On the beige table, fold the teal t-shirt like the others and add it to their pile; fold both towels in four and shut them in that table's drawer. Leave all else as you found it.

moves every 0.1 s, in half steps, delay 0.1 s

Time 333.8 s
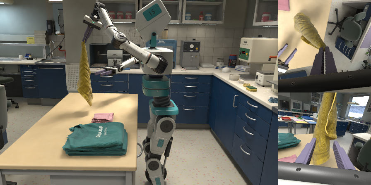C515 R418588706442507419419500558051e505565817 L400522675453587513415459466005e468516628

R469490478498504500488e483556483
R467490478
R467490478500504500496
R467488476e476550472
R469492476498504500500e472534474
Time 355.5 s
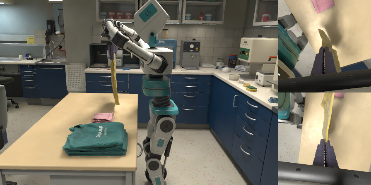C515 R450555746499598479400499500003e502518807 L450554681505598521403500524003e472515601

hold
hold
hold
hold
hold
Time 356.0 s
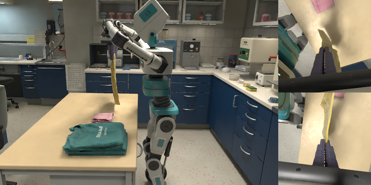C515 R450555746499598479400499500003e502518807 L450554681505598521403500524003e472515601

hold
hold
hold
R498514500 L498514498
R496528501500500502500 L496530499500500502500
R490534502 L492536500
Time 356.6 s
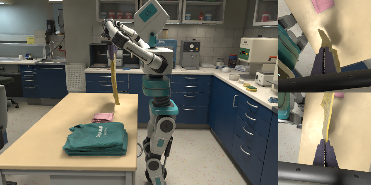C515 R450556746499598479400499500003e502519807 L450556681505598520403500524003e472515601

R488536502500502502500 L488536500500500502500
R486538501 L486540501498500502500
R482540502500500502500 L482542500499500504500
R474542501499500506500 L475542499501500506500
R469546500500502508500 L469546498502498508500
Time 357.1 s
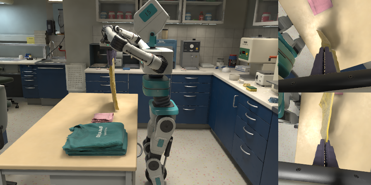C515 R447566746497598480400497501003e501523809 L447566681502598521403497524003e470520599

R459548500500502510500e494510501 L459548498502498510500
R449550502500502510500e489506498 L449550498502498510500
R441550502500502510500e480506494 L441550500502498510500
R435552501500502510500e476506491 L434552499502498510500
R433552502500502510500 L434554499502498510500
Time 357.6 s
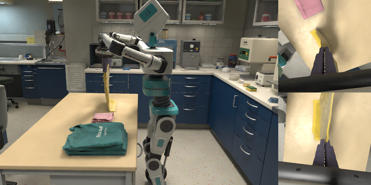C515 R435580746489597479401490503003e498526809 L435580681494597523403489522003e467527597

R435552501500502510500 L434552499502498510500e489524506
R435550501500502512500 L434550499502498512500e491520506
R435550501501502514500 L434552499502498512500
R433552500499502515500e470530494 L434554499503498514500
R431554500499504515500e470528492 L433554500503496514500
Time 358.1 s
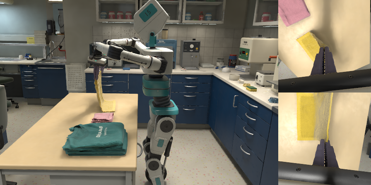C515 R416596746479596480402480504003e488530805 L415596681485596525404479520003e463537599

R431552502501504514500 L431552500503496514500
R431548500501502516500 L431550500503498514500
R433548500499502515500 L432548498503496514500
R435544501499504515500 L434544499503496514500
R435542501501504514500 L435542501502498512500
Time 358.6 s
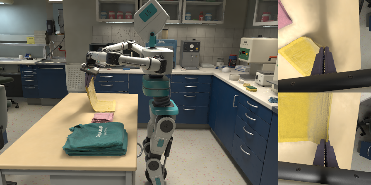C515 R399609746469593480405469506003e481534802 L399609681474593527406469517003e461544602

R435540501500502512500 L434542499502498512500
R433540502500502510500 L433540500502496512500e492528528
R433540500500502510500 L433540500502496512500e494526530
R434538499500502512500 L434538499502498510500e493530534
R437536501500504512500 L437536501502498510500e496534540
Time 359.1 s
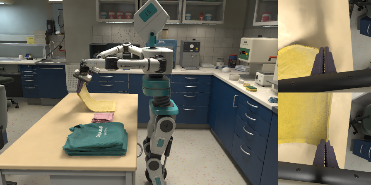C515 R380622746459589481409460508003e470542793 L380622681464589528410460514003e458555612

R443530501500504510500 L443530500502498512500e495530536
R453524499500502510500 L453526499502498512500
R465516499500502512500 L465518499502496510500
R480510500500502510500 L480510500502496510500
R498498502 L498498500501500504500
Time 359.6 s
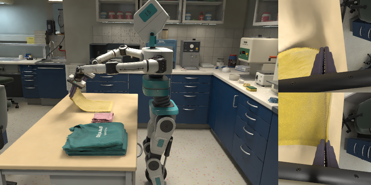C515 R367629746451585482413452510003e465547788 L367629681457585529413452511003e458561618

R515488501500500498500 L514488499
R529478502 L529476500499500496500
R541472500499500496500e523470522 L540472498499500494500
R547472501499500496500 L547472499
R549476500501498494500 L549476498499500496500
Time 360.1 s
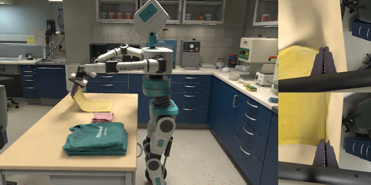C515 R373625747451585482413452510003e468543792 L373625681458586529413453512003e458557613

R547482501501498494500 L547482501499502494500e505472474
R545486501501498494500e523498524 L545486499498502492500
R547488501501498494500e526508527 L547488499498502492500
R549490500500500492500 L549490500497502495500
R549490500499500494500 L551492500497500495500
